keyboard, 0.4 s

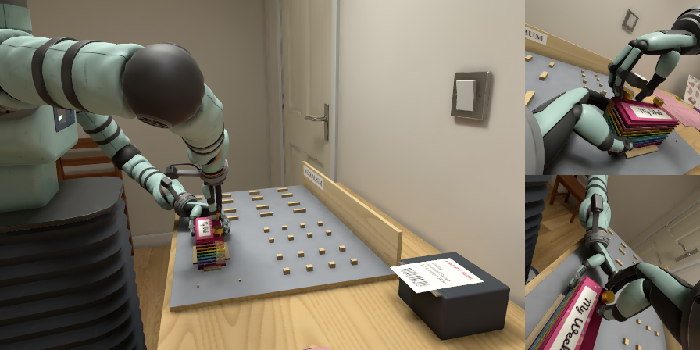R -125 299 773, 0 100 -1, 0 1 100, 30, tips 12 18 105, 20 60 106, 5 61 106. L -143 347 780, 17 34 -92, -98 -1 -18, 58, tips 13 -4 104, 18 -74 105, 3 -74 105. Base. Camera 392, -1 27 96, 100 4 0

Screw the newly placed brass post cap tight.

R> d1 q41 L> x1
